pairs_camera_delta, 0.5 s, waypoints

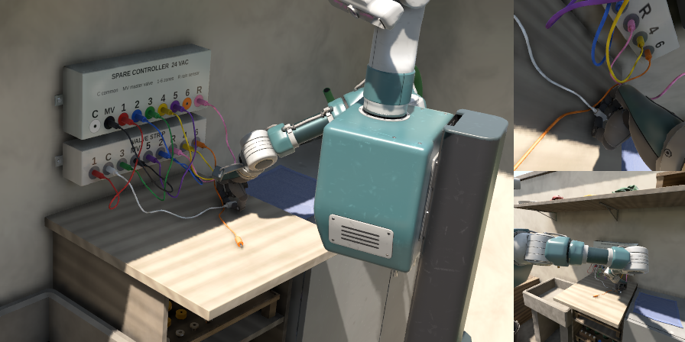R -58 90 2050, 7 86 50, -61 -36 71, 1, tips 18 35 105, 19 59 106, 7 44 64, -10 41 57, -21 41 52. Base. Camera 864, 9 -92 -38

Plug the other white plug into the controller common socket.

position x=+11 y=-5 z=-16 rotation rx=-0.4 ry=+1.8 rz=+0.6 grip=-1 thumb thumb_x=+1 thumb_y=+9 thumb_z=-4 index index_x=+2 index_y=-10 index_z=-4 middle middle_x=+0 middle_y=+1 middle_z=+0 ring ring_x=-1 ring_y=+3 ring_z=-1 little little_x=+0 little_y=+1 little_z=-1 | base forward=+0 left=+0 turn_left=+0.0
